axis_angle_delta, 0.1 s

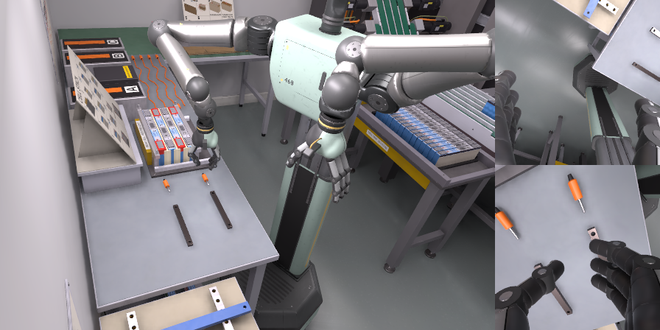R 313 -237 159, -3 3 -100, -72 69 4, 29, tips 0 -24 145, 23 22 147, 0 22 147, -23 22 147. L 423 246 466, 0 0 -100, 0 -100 0, 126, tips 0 76 145, 23 -74 147, 0 -74 147, -23 -74 147. Base. Camera 1107 531 1039, -64 -46 -62, -66 75 12

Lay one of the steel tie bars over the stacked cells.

right position: 0.8 5.7 -0.2; rotation: 0.05 0.02 1.00 9.5; gripper: 2.9; thumb: 0.0 0.0 0.0; index: 0.0 0.0 0.0; middle: 0.0 0.0 0.0; ring: 0.0 0.0 0.0
left position: 0.0 0.0 0.0; rotation: -0.91 0.39 0.13 0.1
base: 0.0 0.0 0.0
